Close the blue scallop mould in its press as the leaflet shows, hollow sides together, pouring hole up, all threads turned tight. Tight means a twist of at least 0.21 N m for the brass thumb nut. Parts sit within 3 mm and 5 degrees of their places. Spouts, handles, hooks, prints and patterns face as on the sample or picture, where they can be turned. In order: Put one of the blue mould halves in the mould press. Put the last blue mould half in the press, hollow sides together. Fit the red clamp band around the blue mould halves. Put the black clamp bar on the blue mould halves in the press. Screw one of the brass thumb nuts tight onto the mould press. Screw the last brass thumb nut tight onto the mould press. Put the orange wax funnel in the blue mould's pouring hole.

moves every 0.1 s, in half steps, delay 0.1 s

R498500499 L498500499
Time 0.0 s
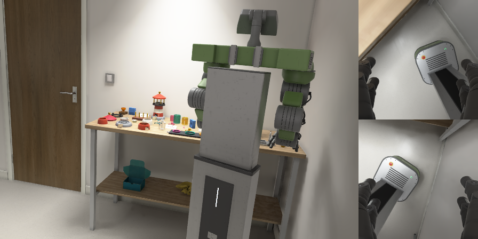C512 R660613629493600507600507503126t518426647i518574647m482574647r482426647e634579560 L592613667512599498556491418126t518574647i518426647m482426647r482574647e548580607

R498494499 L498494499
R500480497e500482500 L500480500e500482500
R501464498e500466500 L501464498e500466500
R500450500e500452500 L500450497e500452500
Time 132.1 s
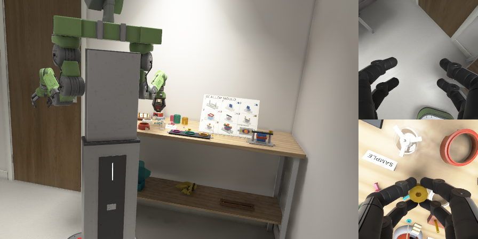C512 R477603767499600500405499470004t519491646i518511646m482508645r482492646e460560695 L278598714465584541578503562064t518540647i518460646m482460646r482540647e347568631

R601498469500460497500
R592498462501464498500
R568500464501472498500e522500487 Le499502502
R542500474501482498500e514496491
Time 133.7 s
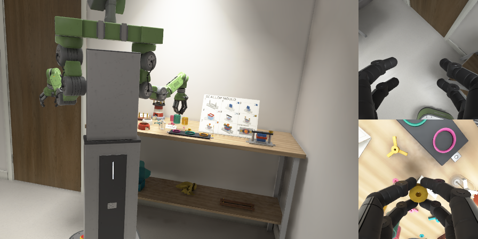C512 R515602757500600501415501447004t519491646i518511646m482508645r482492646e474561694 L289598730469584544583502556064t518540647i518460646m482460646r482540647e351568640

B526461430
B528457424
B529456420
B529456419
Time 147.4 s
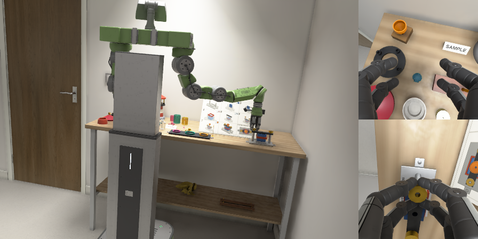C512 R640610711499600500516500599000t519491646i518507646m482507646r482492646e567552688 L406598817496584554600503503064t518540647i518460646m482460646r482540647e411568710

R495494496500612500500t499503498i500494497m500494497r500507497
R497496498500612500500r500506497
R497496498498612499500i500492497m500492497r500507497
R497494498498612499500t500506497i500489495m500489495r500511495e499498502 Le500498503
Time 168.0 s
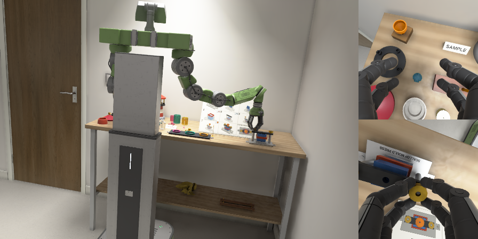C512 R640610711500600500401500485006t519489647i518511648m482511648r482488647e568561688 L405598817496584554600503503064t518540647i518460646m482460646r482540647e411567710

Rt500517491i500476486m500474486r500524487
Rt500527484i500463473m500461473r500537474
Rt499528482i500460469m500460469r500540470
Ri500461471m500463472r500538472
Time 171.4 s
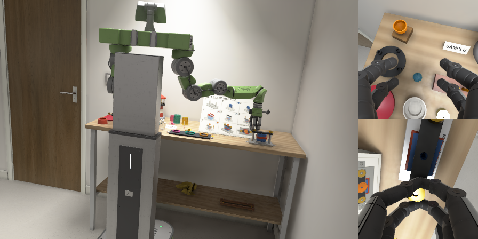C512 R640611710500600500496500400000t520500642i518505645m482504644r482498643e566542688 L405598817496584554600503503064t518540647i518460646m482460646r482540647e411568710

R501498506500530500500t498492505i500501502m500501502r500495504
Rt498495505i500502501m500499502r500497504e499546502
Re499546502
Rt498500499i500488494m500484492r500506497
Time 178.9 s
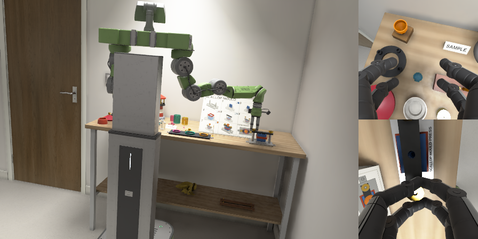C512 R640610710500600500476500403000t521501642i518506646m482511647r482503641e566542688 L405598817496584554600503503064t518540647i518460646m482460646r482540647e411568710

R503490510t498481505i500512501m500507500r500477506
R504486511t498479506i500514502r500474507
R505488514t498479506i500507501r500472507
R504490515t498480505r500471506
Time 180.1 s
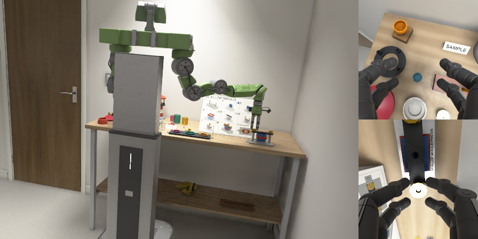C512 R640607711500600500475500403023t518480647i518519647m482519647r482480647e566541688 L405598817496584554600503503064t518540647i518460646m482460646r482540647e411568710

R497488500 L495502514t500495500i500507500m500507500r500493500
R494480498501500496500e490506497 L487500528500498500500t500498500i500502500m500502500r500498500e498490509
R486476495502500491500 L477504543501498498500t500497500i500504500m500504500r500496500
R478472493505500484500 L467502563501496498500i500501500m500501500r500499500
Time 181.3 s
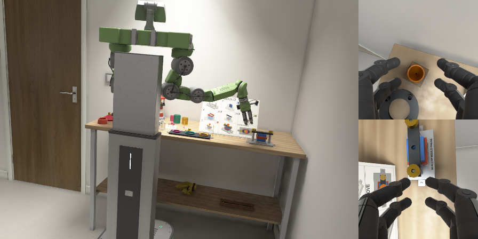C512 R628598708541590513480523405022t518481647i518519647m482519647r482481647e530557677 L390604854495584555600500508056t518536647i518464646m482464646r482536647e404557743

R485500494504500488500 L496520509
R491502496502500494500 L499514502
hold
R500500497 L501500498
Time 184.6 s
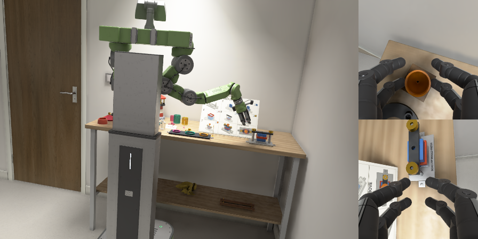C512 R625598706551585516483528406022t518481647i518519647m482519647r482481647e521560674 L389620857495583555600500509037t518527646i518473646m482472646r482527646e403560746

Lt500501501i500499501m500501500r500501500
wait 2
Lr500499500
L501496498i500499500
L501492498r500498500
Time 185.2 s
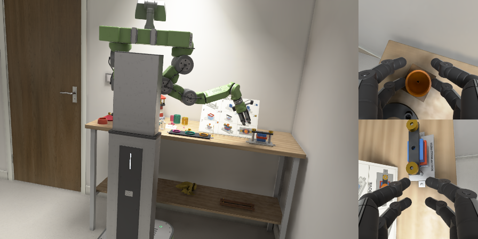C512 R625598706551585516483528406022t518481647i518519647m482519647r482481647e521560674 L389619857495583555600500509037t518527647i518474647m482473647r482528647e403560746

L500482497
L500470497
L500454497r500498500
L500438497
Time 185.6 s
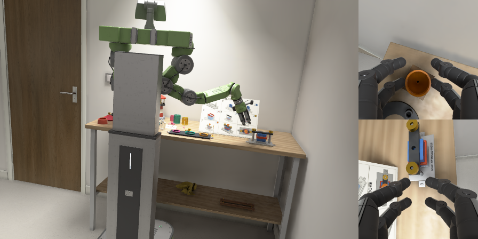C512 R625598706551585516483528406022t518481647i518519647m482519647r482481647e521560674 L389615857495583556600500509037t518527647i518473647m482473647r482528647e404559746

L501426496
L505418494
L512418484500502500500
L522422474500506500500
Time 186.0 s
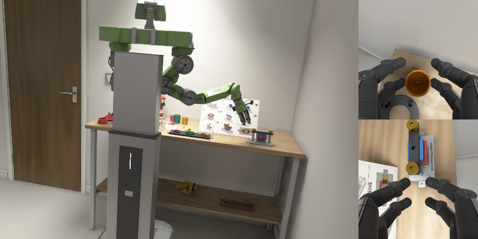C512 R625598706551585516483528406022t518481647i518519647m482519647r482481647e521560674 L390600856495583556600500509037t518527647i518473647m482472647r482527647e404555745

L534430458500508500500m500502500r500498499
L548438443498510499500
L558446431498512499500r500498499
L564450423497514500500
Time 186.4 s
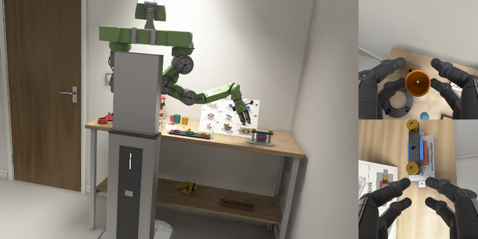C512 R625598706551585516483528406022t518481647i518519647m482519647r482481647e521560674 L398587847498583556600500503038t518527647i518473647m482472647r482527646e406553739

Re502498501 L569454419497514500500e521508443
Re500496500 L570456418498514499500r500498500e520518447
Re500498500 L570458418498514499500e518528456
Re498500499 L570456418498514499500e518530463
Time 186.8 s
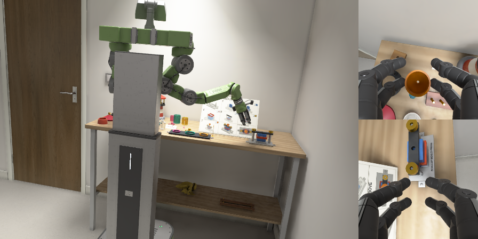C512 R625598706551585516483528406022t518481647i518519647m482519647r482481647e521559674 L412577831503583556600500494038t518527647i518473647m482472647r482527646e411555726

Re502500501 L569458419497514500500e517528471
Re498500499 L565460424498514499500m500503500e514522475
L558464431497512498500e514512478
Re500500500 L548470441497510498500e511508486
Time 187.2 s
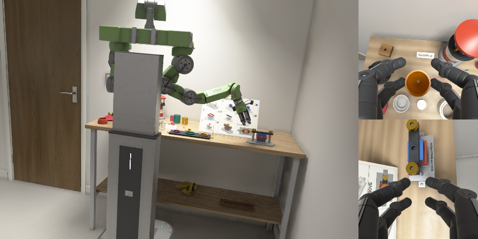C512 R625598706551585516483528406022t518481647i518519647m482519647r482481647e521559674 L425569816508583556599501485038t518527647i518473647m482473647r482527647e414561719

L535478457498508499500m500503499
L523486473498506499500
L512492484
hold
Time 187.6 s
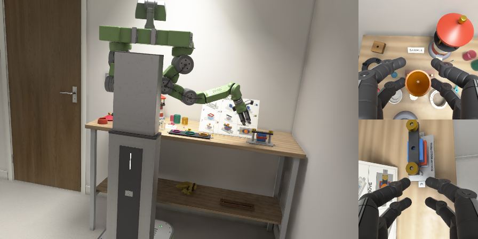C512 R625598706550585516483528406022t518481647i518519647m482519647r482481647e521559674 L432564808511583554598500480038t518527647i518473647m482473647r482527647e416562715

hold
Lm500502499
Lr500497499
hold
B500499498
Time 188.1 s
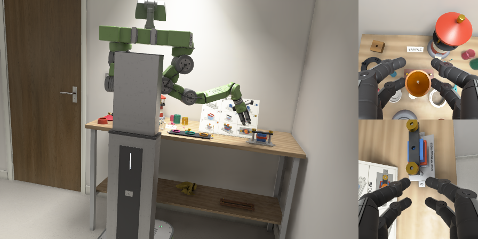C512 R625598706550585516483528406022t518481647i518519647m482519647r482481647e521559674 L433564807512583554598500480038t518527647i518473647m482473646r482527647e416561715

B500498495
L500500497 B499496491
B499494489
B499493487
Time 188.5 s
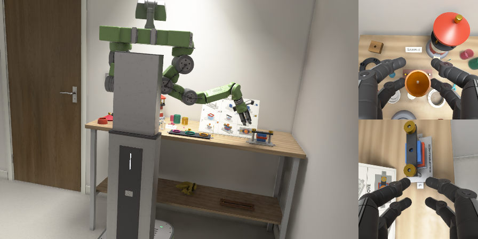C512 R626598704551585515481528406022t518481647i518519647m482519647r482481647e522559673 L435564808512583554598499478038t518527647i518473647m482473646r482527646e417561715

B500493486
Lm500503500 B499492484
B499491483
B499491482
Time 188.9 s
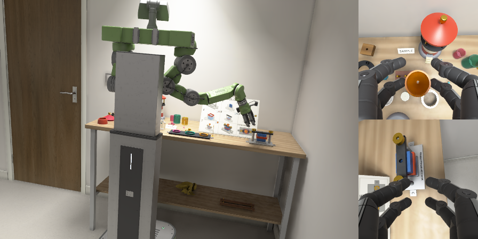C512 R631598696551585513478528407022t518481647i518519647m482519647r482481647e525559669 L444564807514583553597500474038t518527647i518473647m482473646r482527646e422561716

Lr500497500 B500491482
B499491483
B499492484
B499493485
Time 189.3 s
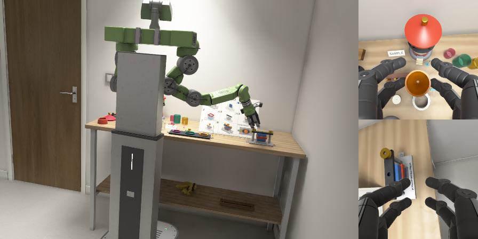C512 R636598686552585510473528408022t518481647i518519647m482519647r482481647e529559665 L455564806517583552595500470038t518527647i518473647m482473647r482527647e429561716

B500494486
B500494489
B500495492
B499497494
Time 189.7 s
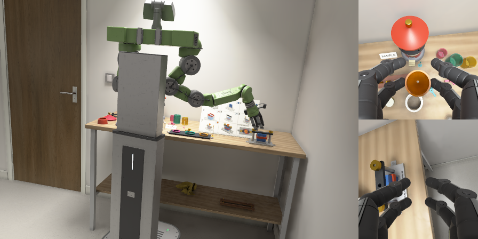C512 R639598678552585508469528409022t518481647i518519647m482519647r482481647e532559661 L463564805519583552594500466038t518527647i518473647m482473647r482527647e433561717

Lm500503499
B500498496
B500494489
B499488477
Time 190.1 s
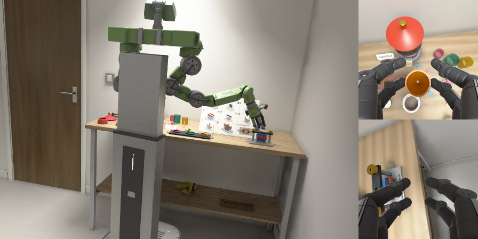C512 R640598675552585508468528409022t518481647i518519647m482519647r482481647e532559660 L466564805520583552594500465038t518527647i518473647m482473647r482527647e435561716

B498482464
B497476453
B496471443
B495467435
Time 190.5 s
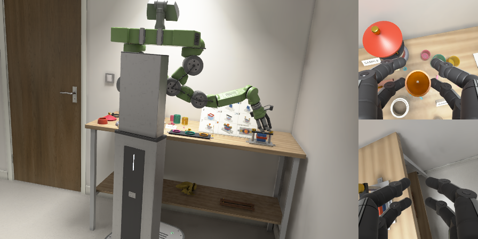C512 R648598653553585502458528413022t518481647i518519647m482519647r482481647e541559646 L489565801526583549589499454038t518527647i518473647m482473646r482527647e452561715

B495464428
Lr500497499 B494461422
B494459418
B493458416
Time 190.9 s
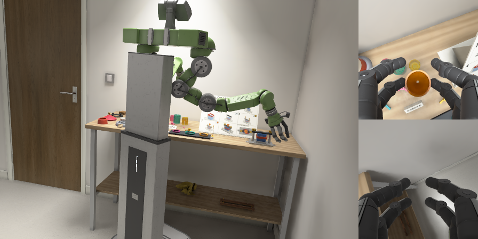C512 R656598613552585492444528422022t518481647i518519647m482519647r482481647e548559629 L526564787534583544579499439038t518527647i518473647m482473646r482527647e471561711

B494459417
B494459418
B494461422
Lr500498499 B494464427
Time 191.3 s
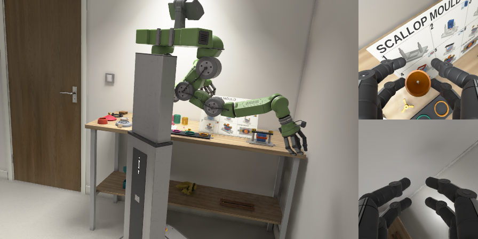C512 R655598560549585480427528438022t518481647i518519647m482519647r482481647e554559601 L570564760543583534563500422038t518527647i518473647m482473646r482527647e498561700

B495468435
B496471442
L494500505500502500500m500503500 B497476453
B498482464
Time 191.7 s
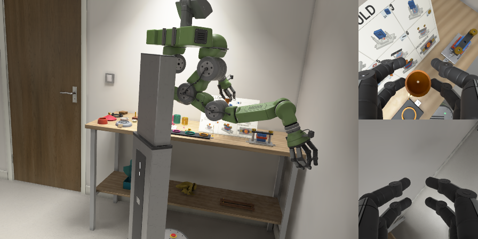C512 R645598519544585472416528453022t518481647i518519647m482519647r482481647e553559579 L599564731549583526547500412038t518527647i518473647m482473646r482527646e517561686

L498500503500500500500 B499488476
L496500505r500497500 B500494487
hold
hold
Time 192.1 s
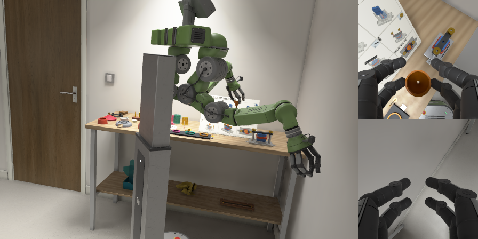C512 R638598502542585468413528460022t518481647i518519647m482519647r482481647e552559569 L610564718550584522540500408038t518527647i518473647m482473647r482527646e525561679

hold
hold
hold
hold
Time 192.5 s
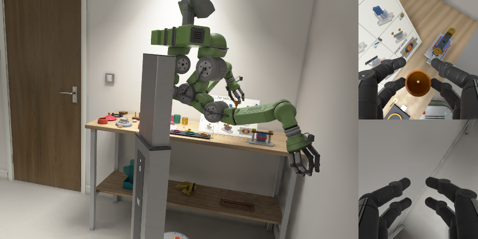C512 R638598504542585468413528459022t518481647i518519647m482519647r482481647e552559569 L609564719551584522540500408038t518527647i518473647m482473647r482527647e525561679

hold
Lr500496499
Lm500503499
hold
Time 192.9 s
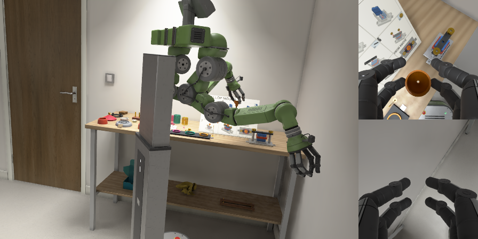C512 R638598503542585468413528460022t518481647i518519647m482519647r482481647e552559569 L610564718550584522540500408038t518527647i518473647m482473647r482527647e525561679

hold
hold
L504504498
L512510494500502500500m500502499
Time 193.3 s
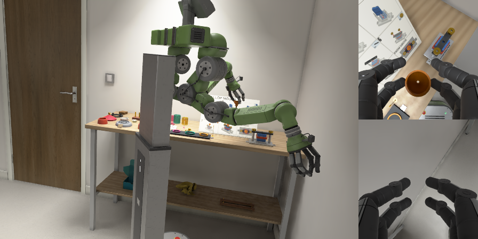C512 R638598503542585468413528460022t518481647i518519647m482519647r482481647e552559569 L609564718551584522540500408038t518527647i518473647m482473647r482527646e525561679

L524520491500504500500
L538528489500504500500
L554542486500506500500r500497500
L566550480501508498500
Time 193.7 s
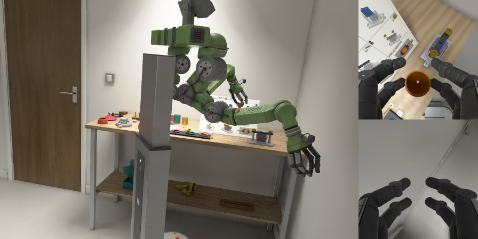C512 R638598503542585468413528460022t518481647i518519647m482519647r482481647e552559569 L616569717551584521537500407038t518527647i518473647m482473646r482527646e527562679

L575558477501510498500m500503500
L579560475500510497500
L578560476500508497500
L573554477500508497500
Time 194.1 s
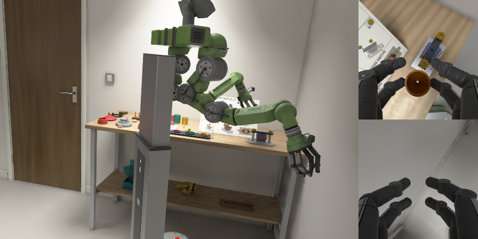C512 R638598503542585468413528460022t518481647i518519647m482519647r482481647e552559569 L632581712552584517531500405038t518527647i518473647m482473647r482527647e534565679

L560544480501508498500
L546536485501506498500r500497499
L530524490500504497500m500504499
L518516493
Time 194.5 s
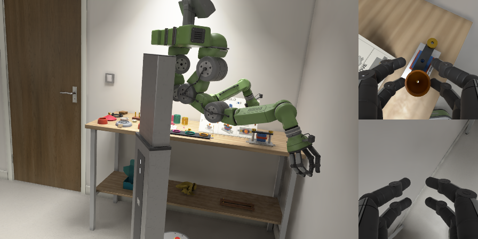C512 R638598503542585468413528460022t518481647i518519647m482519647r482481647e552559569 L644590708553584515527500404038t518527647i518473647m482473647r482527647e541566679

L507506498
hold
hold
hold
L503500502e503488500
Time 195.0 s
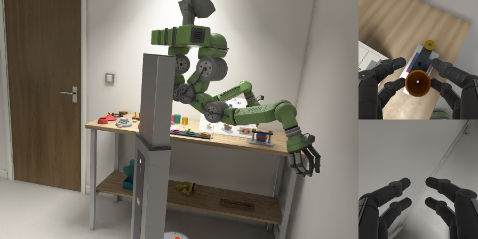C512 R638598503542585468413528460022t518481647i518519647m482519647r482481647e552559569 L646592707554583515527500404038t518527647i518473647m482473646r482527647e543566679

L512502504e509484502
L524506505e520486503
L534512505e531490506
Re500500500 L540512507e537490508
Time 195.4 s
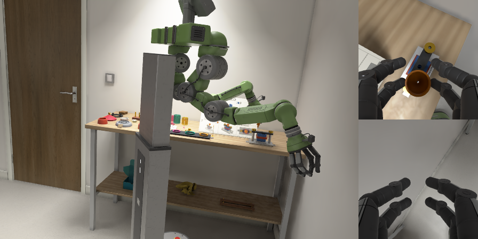C512 R638598503542585468413528460022t518481647i518519647m482519647r482481647e552558569 L649593708553583514527500404038t518527647i518473647m482473646r482527647e544564680

L535514507
L525518504500500500500m500503500
L512518501
L502516501
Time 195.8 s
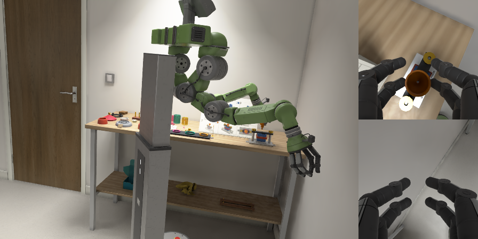C512 R638598503542585468413528460022t518481647i518519647m482519647r482481647e552558569 L657596709553584514527500404038t518527647i518473647m482473647r482527647e550562681

L497512500
Lr500498499
Lm500504499
hold
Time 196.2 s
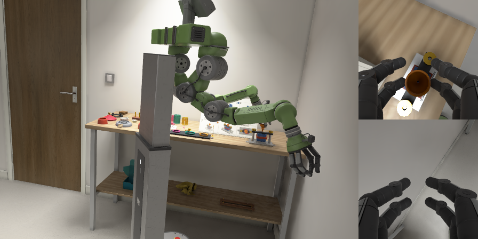C512 R638598503542585468413528460022t518481647i518519647m482519647r482481647e552558570 L657599709553583514527500404038t518527647i518473647m482473647r482527646e551563681

hold
L497500500r500497500
L497504500
L497508500m500503499
L499512502
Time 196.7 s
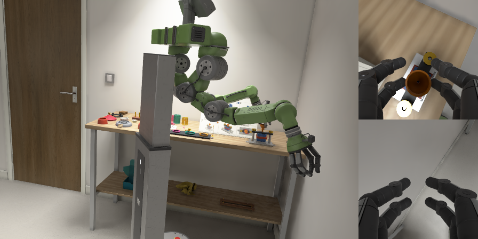C512 R638598503542585468413528460022t518481647i518519647m482519647r482481647e552558569 L657600709553583515527500404038t518527647i518473647m482473647r482528647e551563681

L499516502
L497518500
L497514500m500502500
L497508500r500496500
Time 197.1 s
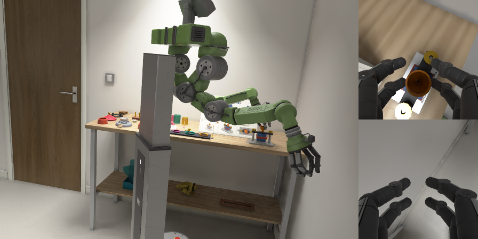C512 R638598503542585468413528460022t518481647i518519647m482519647r482481647e552558569 L657603709553583515527500404038t518527647i518473647m482474646r482528647e550564681

hold
Lr500496499
L497500500
hold
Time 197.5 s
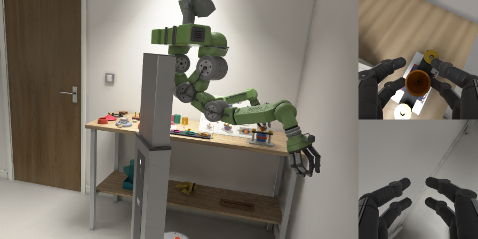C512 R638598503542585468413528460022t518481647i518519647m482519647r482481647e552558569 L657604709553583515527500404038t518527647i518473647m482473647r482527647e550564681

Lm500503499
Lt500502500i500498500m500501499r500499499
Lt500508500i500492500m500494499r500506499
Lm500493500r500508500
Lm500493500
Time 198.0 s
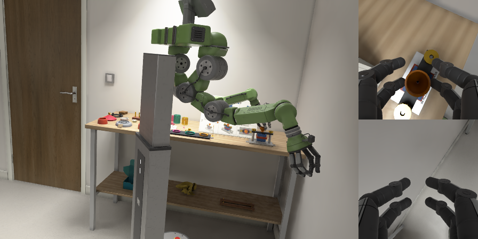C512 R638598503542585468413528460022t518481647i518519647m482519647r482481647e552558569 L657604709553583515527500404043t518530647i518471647m482471646r482528646e550564681

hold
hold
hold
hold
L497492500
